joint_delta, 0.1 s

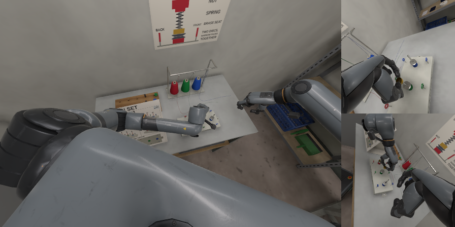R joints 35 68 -41 104 102 -62 -52, 531 -229 222, -1 0 -100, 15 99 -1, 19, tips 17 22 107, 26 71 109, 6 44 75, -13 40 66. L joints 25 25 -69 102 -4 -71 72, 472 -33 100, 1 -1 -100, -99 16 -1, 5, tips 16 -30 108, 25 -58 109, 6 -45 64, -13 -42 56. Torso joints 856. Base. Head 22 62. Camera 110 24 741, 44 17 -88, 37 -93 0

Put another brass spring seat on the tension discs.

R500499499499500500500500t500499500i500500500m500500500r500500500 L503499489481496517513495t502493497i499507496m500500500r500500500 B500500500
